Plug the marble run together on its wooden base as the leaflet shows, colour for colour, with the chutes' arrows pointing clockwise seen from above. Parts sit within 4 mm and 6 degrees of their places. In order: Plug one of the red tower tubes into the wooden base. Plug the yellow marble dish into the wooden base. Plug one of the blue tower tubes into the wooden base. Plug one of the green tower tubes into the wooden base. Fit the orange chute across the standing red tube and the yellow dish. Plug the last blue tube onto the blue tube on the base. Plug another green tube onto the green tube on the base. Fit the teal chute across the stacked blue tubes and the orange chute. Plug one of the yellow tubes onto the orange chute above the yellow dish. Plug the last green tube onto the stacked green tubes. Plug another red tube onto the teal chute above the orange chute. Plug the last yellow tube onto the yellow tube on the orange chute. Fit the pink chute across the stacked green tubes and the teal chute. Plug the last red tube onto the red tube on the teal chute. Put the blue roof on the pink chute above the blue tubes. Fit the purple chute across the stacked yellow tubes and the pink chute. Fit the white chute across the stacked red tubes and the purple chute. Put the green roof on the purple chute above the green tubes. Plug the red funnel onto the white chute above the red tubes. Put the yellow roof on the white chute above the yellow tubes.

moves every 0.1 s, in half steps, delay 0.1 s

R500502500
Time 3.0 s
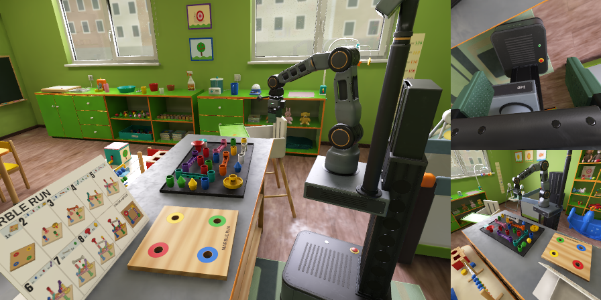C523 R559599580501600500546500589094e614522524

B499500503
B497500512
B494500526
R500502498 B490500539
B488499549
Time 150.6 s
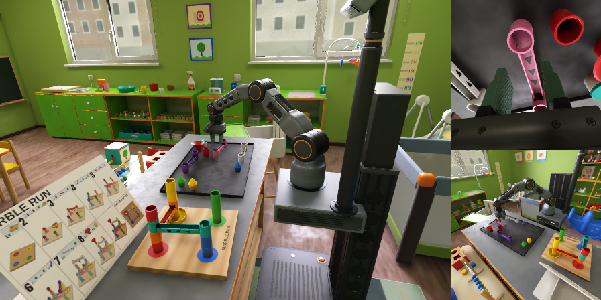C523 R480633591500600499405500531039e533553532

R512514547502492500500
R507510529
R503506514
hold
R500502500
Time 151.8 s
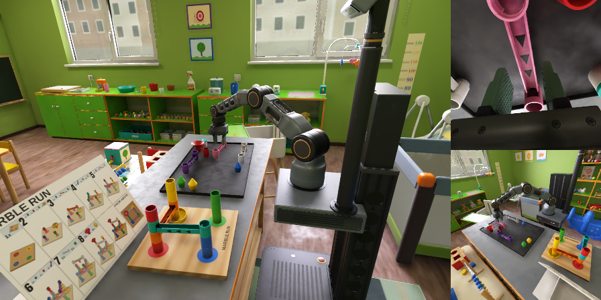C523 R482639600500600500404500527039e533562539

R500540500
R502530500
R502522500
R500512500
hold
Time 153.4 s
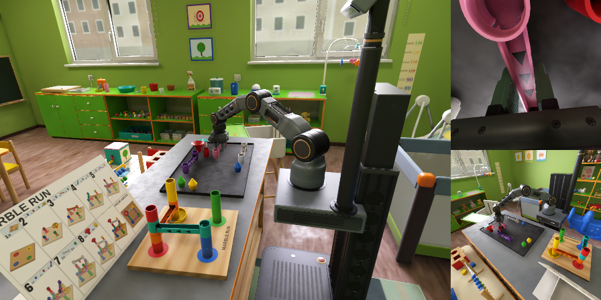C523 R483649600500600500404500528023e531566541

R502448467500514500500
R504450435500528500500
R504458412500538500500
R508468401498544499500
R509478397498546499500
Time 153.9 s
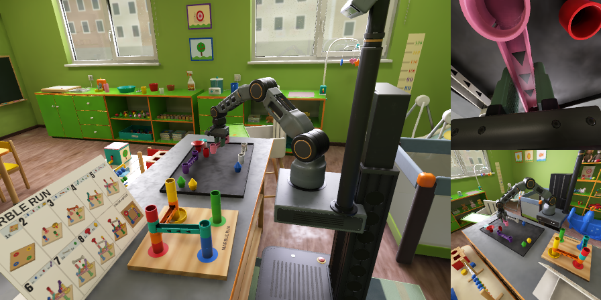C523 R484636585500600501413499549023e535551532

R506482395498546499500
R506482393498546500500
R508484393500546500500
R508484395500546498500
R506484393498546499500
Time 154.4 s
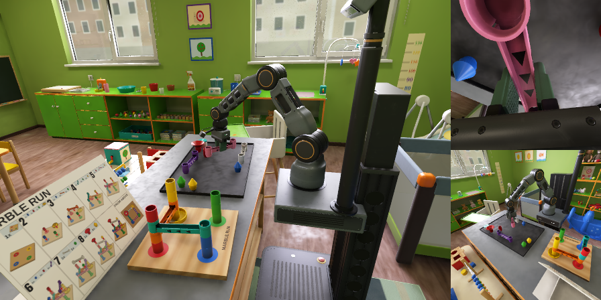C523 R486630556500600501442499581023e541536515

R506486395498546500500
R508486395498546500500
R506484393498546500500
R506484393498546500500
R506484393498546499500
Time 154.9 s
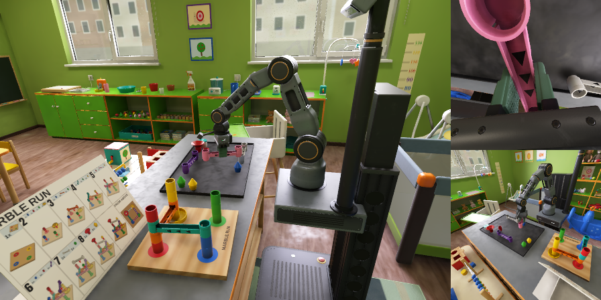C523 R488626528500600501481499598023e549527500

R506486393498546499500
R506486393498546499500
R508484393500546500500
R508484393500546500500
R506486393498546500500
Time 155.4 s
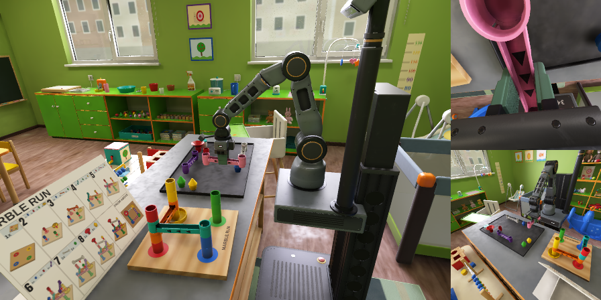C523 R490621499500600501525499597023e557523490

R506486393498546499500
R506484393498546499500
R506484393498546500500
R505484391498546500500
R505484391498546499500
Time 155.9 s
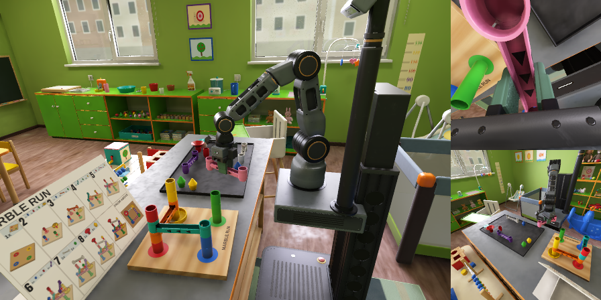C523 R492617473500600501560499580023e562522484

R506486393498546499500
R506486393500546500500
R507484391500546500500
R507484389498546499500
R505486391498546499500
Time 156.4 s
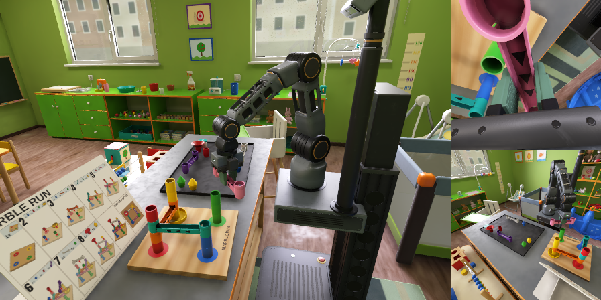C523 R495612441500600501590500543023e560523478

R506486393498546500500
R507486391500546500500
R506486395500544500500
R505486400498542500500
R506488412498536500500
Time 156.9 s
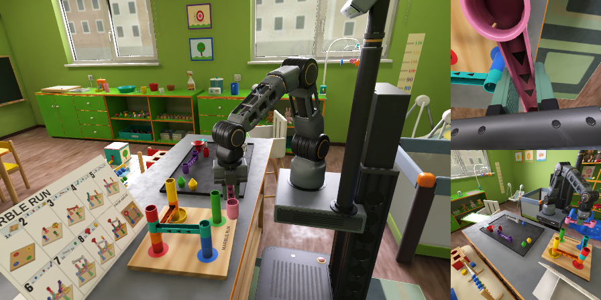C523 R497607412500600501600500502023e554527466

R504492429500530498500
R504496450500518498500
R502496467
R502498483
hold
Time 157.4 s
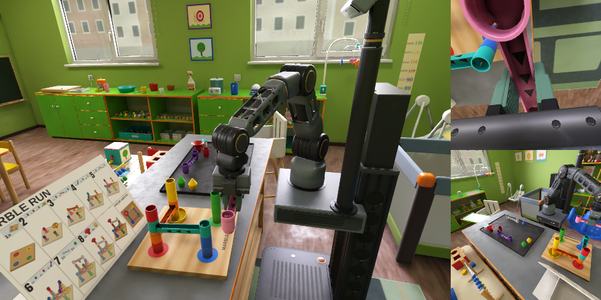C523 R498604397500600500599500483023e551531458

hold
hold
R490506511
R481510523
R472516536
R466518544500498502500
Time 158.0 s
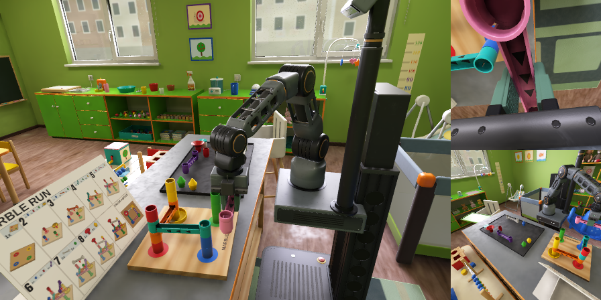C523 R496606399501600500599499484023e550531458

R460520547
R461522549
R462522547500498500500
R466520544
R472516536
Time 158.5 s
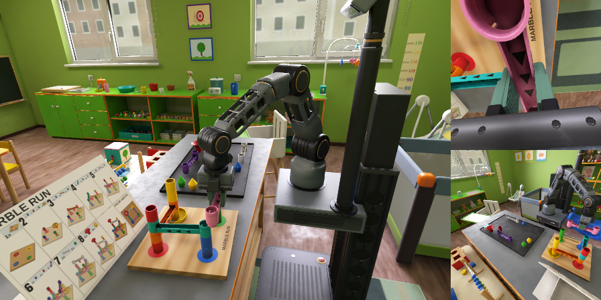C523 R486611412500600500599500485023e546532461

R476512529
R483510521
R489508513
R494510508
R499512502
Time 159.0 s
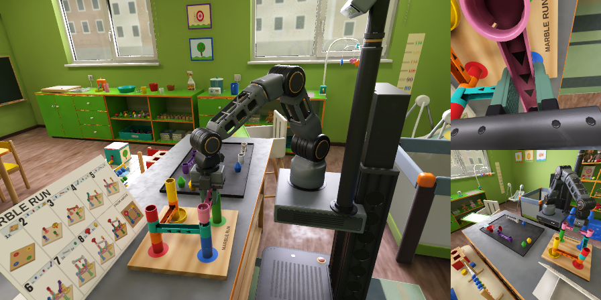C523 R480613419500600500599500485023e543532463

R500516500
R500516500
R500518500
R502518500
hold
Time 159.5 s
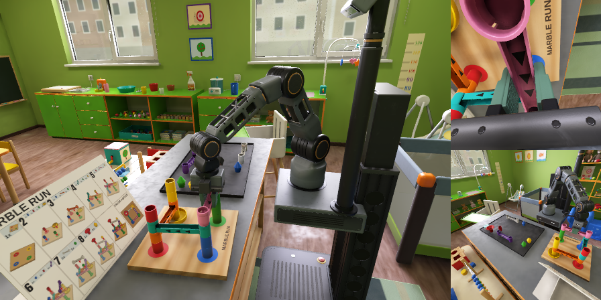C523 R480617419500600500599500486023e542533463

R500512502
hold
hold
R500508500503500497516
R500506500
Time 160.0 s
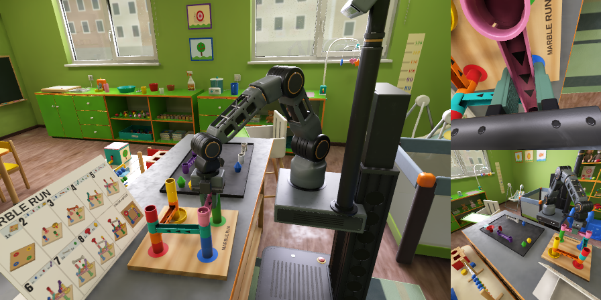C523 R480618419499600499599501486023e542533463

hold
hold
hold
hold
hold
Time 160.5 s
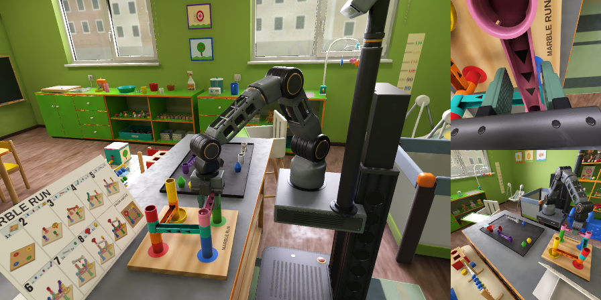C523 R480618419500600500599500486039e542533462

hold
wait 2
R500482500500500500509
R500458502
R498436517500498502500
R495430538502494501500
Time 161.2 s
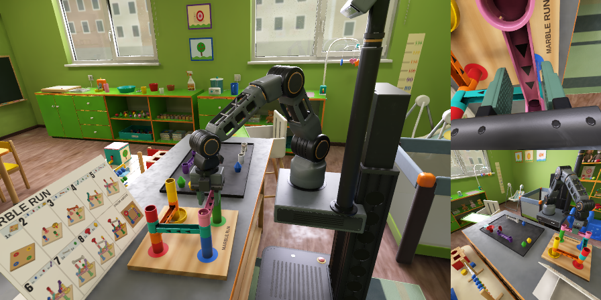C523 R480615419500600500599500486039e543532463

R493450570504488499500
R490480598506484499500
R488504608506482499500
R490514608506482500500
R490520608506482500500
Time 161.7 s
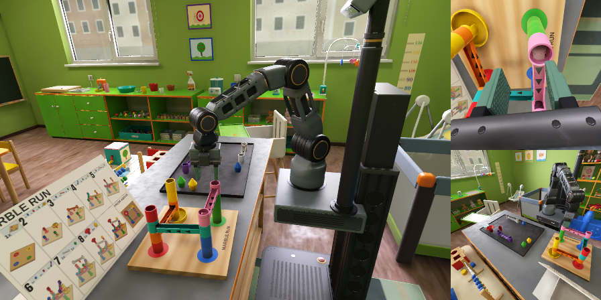C523 R478603440500600503600500497048e549527473

R488524608506482500500
R486526609506482500500
R488524608508482500500
R488524608509482502500
R488526608507482502500
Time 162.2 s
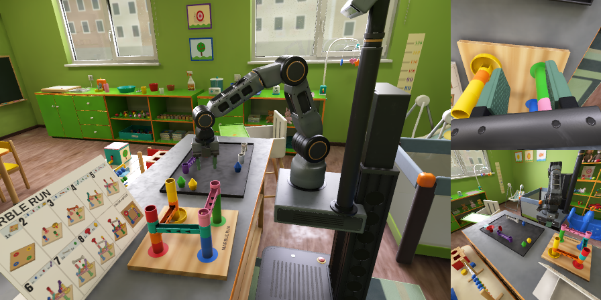C523 R475609469499600509599500514048e550526481

R488526608507482502500
R488526608507482502500
R488526608507482502500
R488526608507482502500
R486526609507482502500
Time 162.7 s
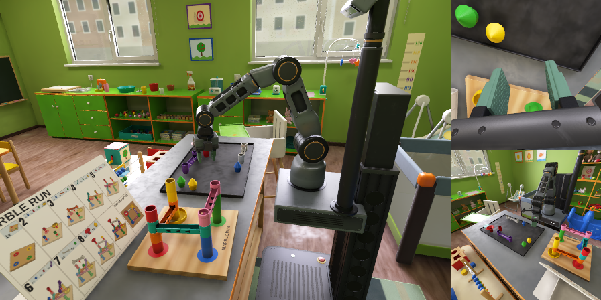C523 R472615499495599514595500531048e548527488

R486526609507482502500
R486526607507482502500
R488524606507482504500
R486524609505482505500
R486526609505482505500
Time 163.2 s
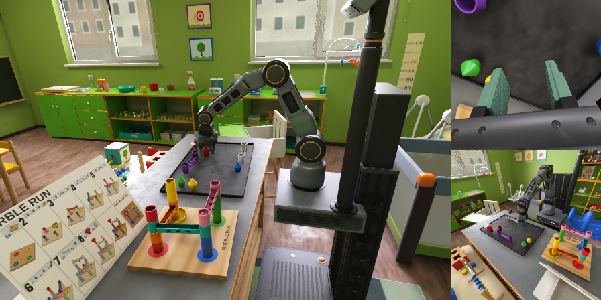C523 R468621528491598518588500547048e542530497

R486526607507482504500
R488526606507482504500
R486526609505482505500
R486526609505482505500
R487524604505482505500
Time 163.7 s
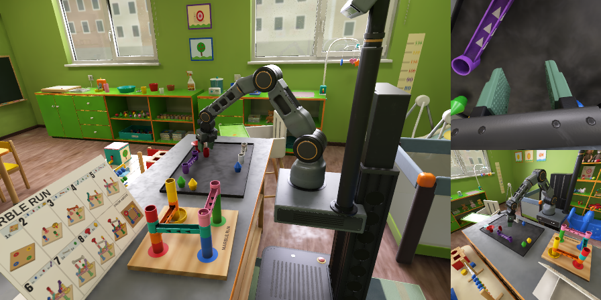C523 R465627557484597520579500562048e535537511

R486524600505484505500
R487522588505486503500
R489518571505488503500
R492512550
R494510534500498502500
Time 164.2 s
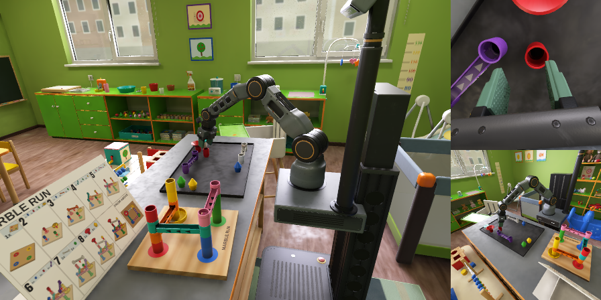C523 R462632581479596521570500572048e531548524

R498506517
R499504504
hold
hold
hold
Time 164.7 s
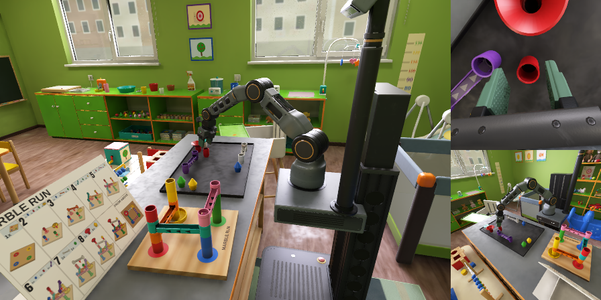C523 R462633587477595521568500573048e530551527

hold
hold
R501502498
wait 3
R500516502
R500530502
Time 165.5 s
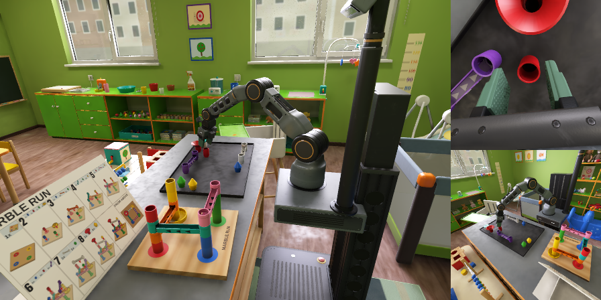C523 R462633587477595521568500573048e530551526

R500542502
R500548500
R500542500
R500530500
R502516500
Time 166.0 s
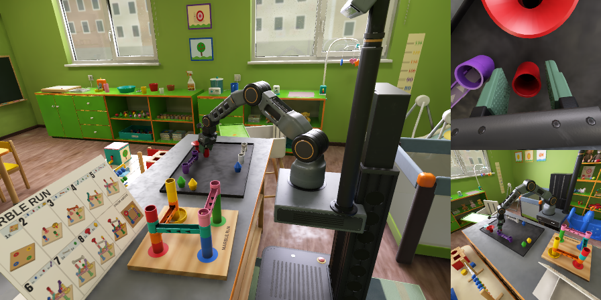C523 R462643587477595521568500573048e528555529

hold
R500502500
R500500500500500500460
R500502500500500500460
R500502500500500500460
R500502500500500500460
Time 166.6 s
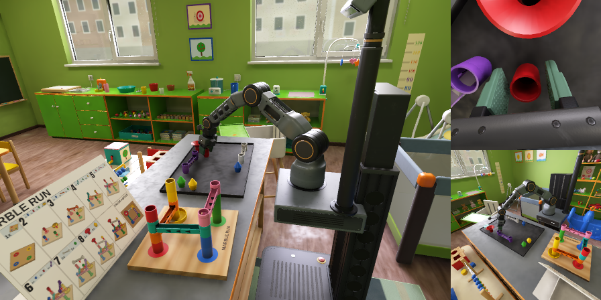C523 R462645587477595521568500573047e527556529

R500502500500500500463
hold
hold
hold
R498480500
R498456500
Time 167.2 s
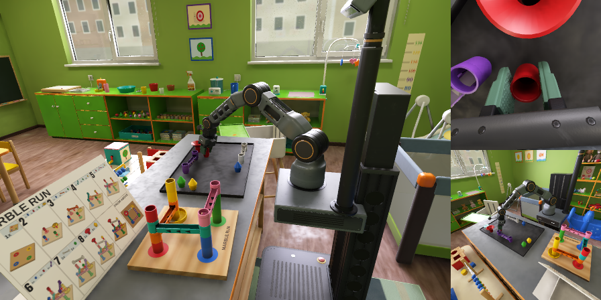C523 R462645587477595521568500573033e527556529

R499430496
R499414488500498500500
R494414460500490500500
R489428433500482500500
R486446413500478500500
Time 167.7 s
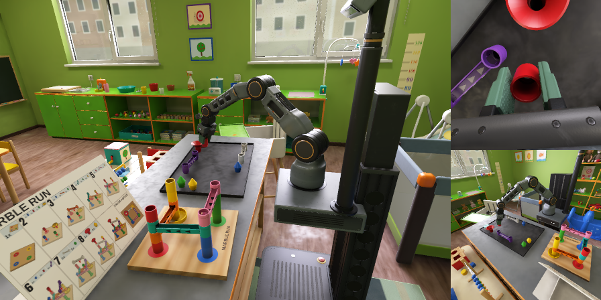C523 R461626583476595520566500575033e532546523

R485460401500478500500
R483470395500478498500
R483476395500478498500
R483482395498478500500
R483484393498478500500
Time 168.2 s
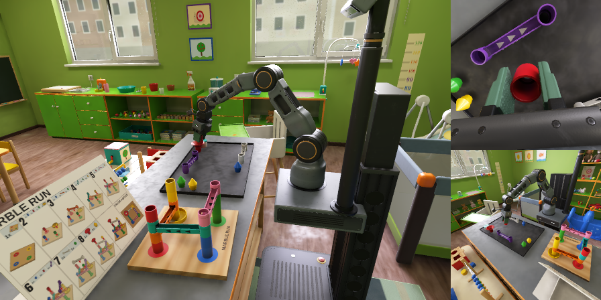C523 R457615556473595516549499587033e537535509

R482484391500478500500
R483484393500478500500
R483484393498478500500
R483484393498478500500
R485484392500478500500
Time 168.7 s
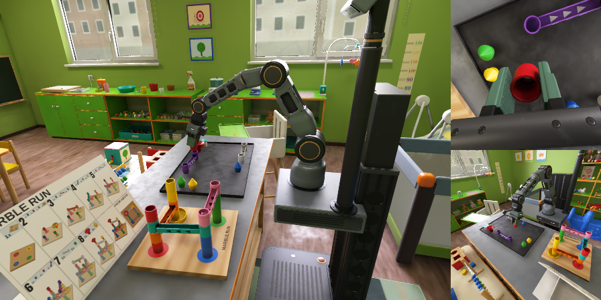C523 R453609527470595510530500596033e541530498

R485482392500478500500
R483482393498478499500
R483482393498478499500
R483484393500478500500
R485484392500478500500
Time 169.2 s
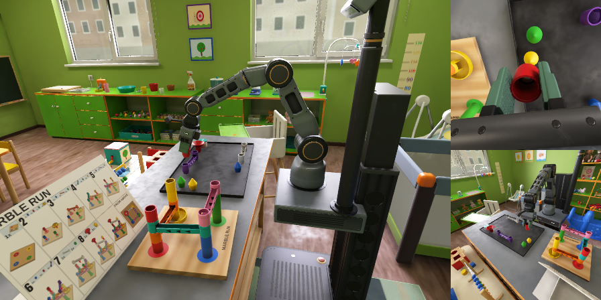C523 R448604497470595503509500600033e542529489

R485484394498478500500
R485484394498478500500
R485484392500478500500
R483484393500478500500
R483484395498478500500
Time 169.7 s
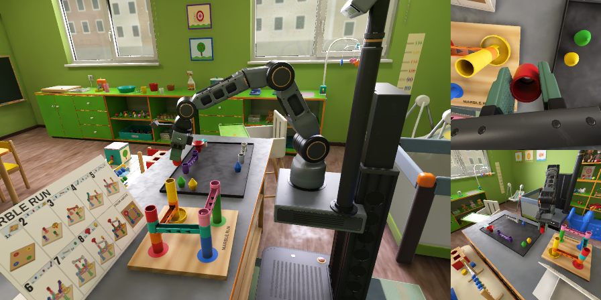C523 R445599471469595497490500600033e540530481

R485484394498478500500
R485484392500478500500
R485486392500478500500
R485488394498478500500
R485490392498478500500
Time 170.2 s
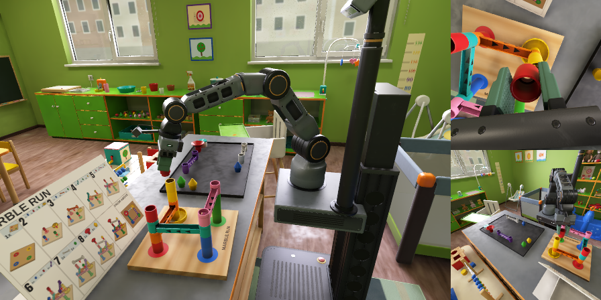C523 R440594438471595491468499595033e533536471

R485498394500478500500
R487506400500480500500
R489518418498482500500
R493530440499486502500
R495534466499492502500
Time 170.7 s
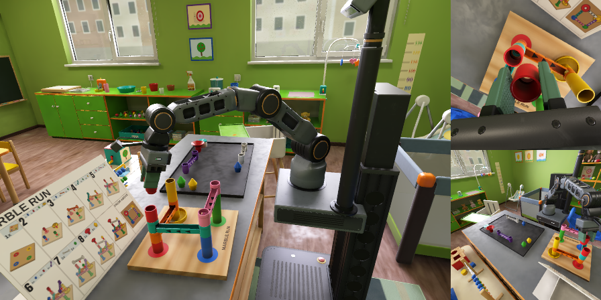C523 R436594411474595485450500587033e524549458

R498530486500496500500
R500518498
hold
hold
hold
R500502502
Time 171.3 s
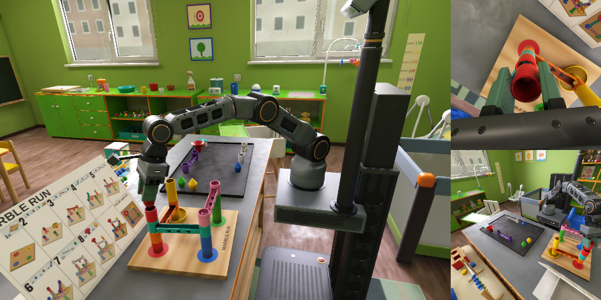C523 R436599406474595484447500585033e522552455

hold
R501502498
R502504493
R503510495
R502512500
R500514502
R500516500
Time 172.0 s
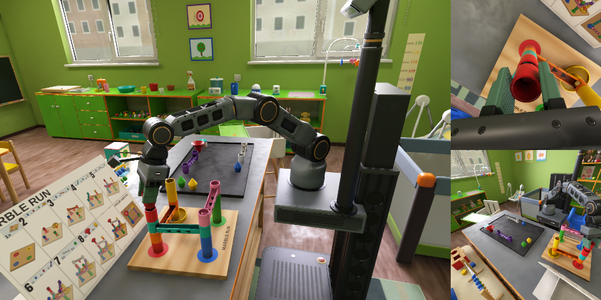C523 R436601405474595484447500585033e522552455

R500520500
R502518500
R500512500
R500504500
hold
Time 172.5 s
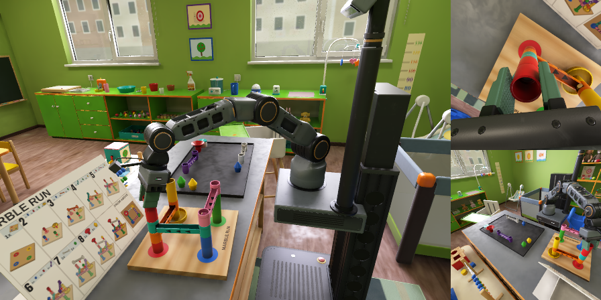C523 R436604405474595484447500585033e522553455

hold
R500502502500500500516
hold
hold
hold
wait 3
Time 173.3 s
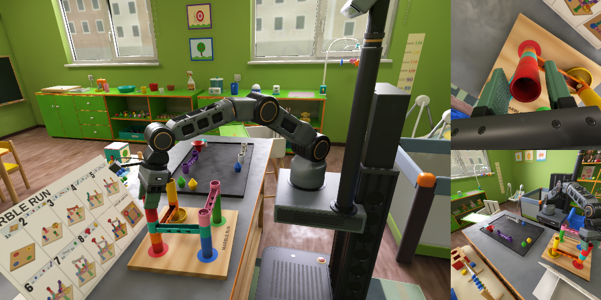C523 R436604405474595484447500585049e522553455

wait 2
R505482503500500500506
R513462511
R530454536500502498500
R543462561501502496500
R550484582503502495500
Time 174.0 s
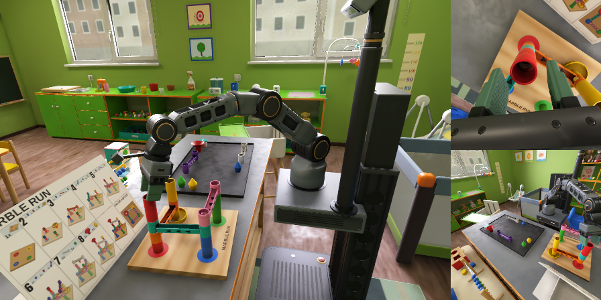C523 R438599407474595484447500585051e526547458

R552508592505502495500
R551524596504504493500
R550528599504504493500
R549532597505502495500
R549534595505502495500
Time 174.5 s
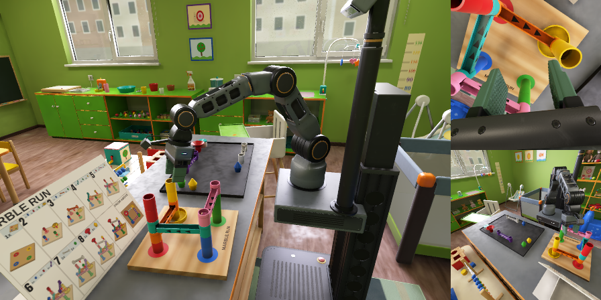C523 R453599433479597487449500586055e539532471

R549536597504504493500
R548536597502504493500
R549534595502502493500
R549534595504502493500
R547534595505502495500
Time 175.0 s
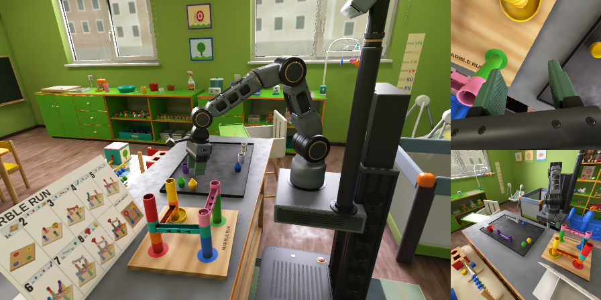C523 R467608459484598490451501587055e550526481

R547534595505504495500
R549534595504504493500
R547534595504502493500
R548534597504502493500
R548534597505504495500
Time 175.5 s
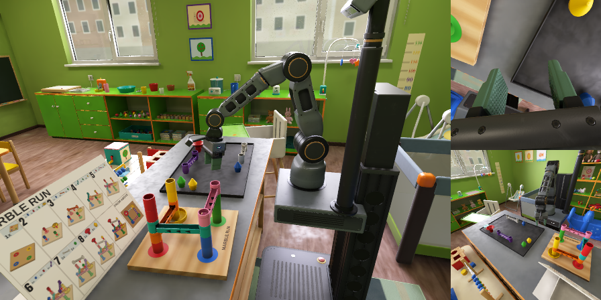C523 R480617485489599494454500589055e556524487

R548536597505504495500
R547536595504502493500
R547534595504502493500
R548534597504504493500
R548534597505504495500
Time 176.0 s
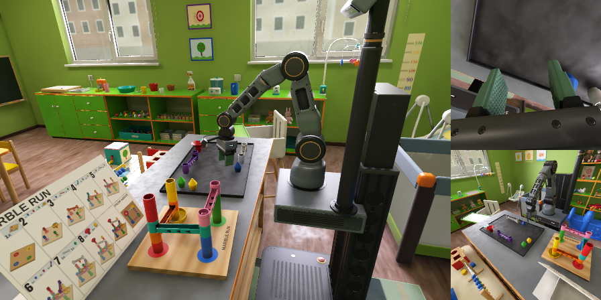C523 R493626511495600497456500590055e557524493

R546534591505502495500
R539530579505502495500
R531524566503502495500
R521518548
R515514533
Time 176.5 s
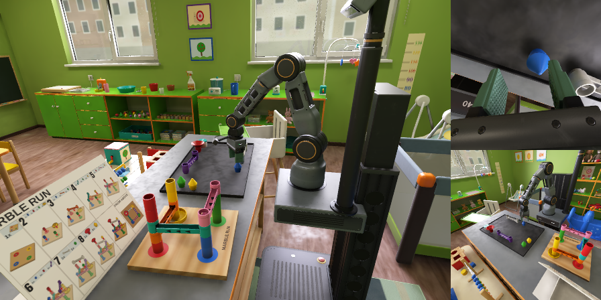C523 R505634534499600499458500591055e555525501

R506508517
hold
hold
hold
R500512500
R498524500
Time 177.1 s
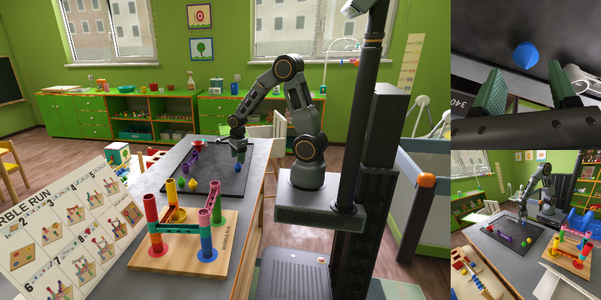C523 R507635538500600500458500591055e554526503

R498536499
R500544498
R502544500
R500540502
R500530500
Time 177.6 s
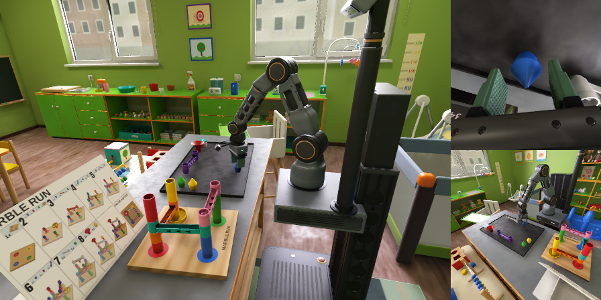C523 R507644538500600500458500591055e548529507

R500522500
R500512500
hold
hold
R500502500500500500460
R500502500500500500460
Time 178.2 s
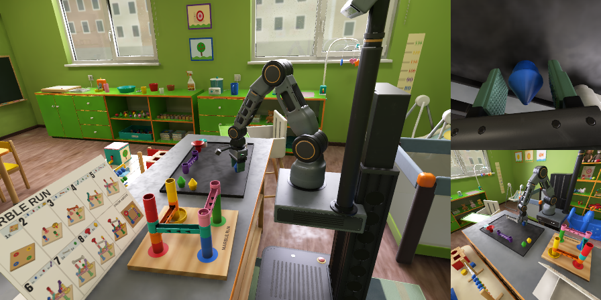C523 R507649538500600500458500591055e546531509

R500502500500500500460
R500502500500500500460
R500502500500500500460
hold
hold
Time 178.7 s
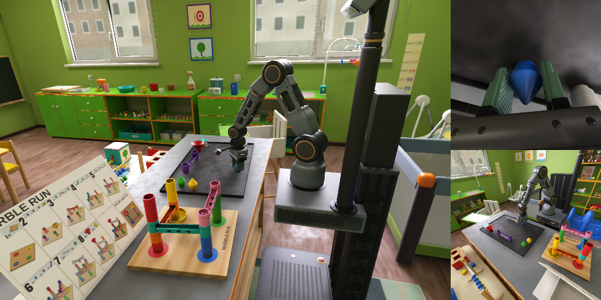C523 R507649538500600500458500591038e546531509

hold
R500482500
R499458496
R496438478
R491430455500498498500
R484434430500494498500
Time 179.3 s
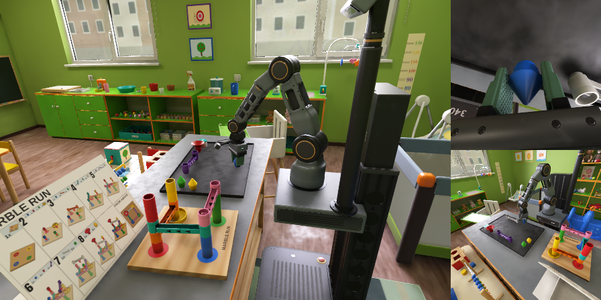C523 R506638535500600500458500591038e551527505

R480444414500494500500
R480454406500496500500
R479460400498496500500
R478464398498494500500
R478466398498494500500
